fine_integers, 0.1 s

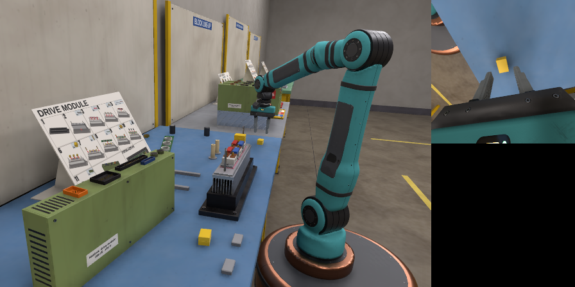R 332 -375 68, 0 0 -100, 99 -16 0, 45. Camera 297 1130 433, 16 -95 -28, -98 -18 4
33247,-37478,6780,-23875,-20404,-26,4532

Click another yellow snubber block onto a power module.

33286,-37531,6357,-23899,-20423,24,4532
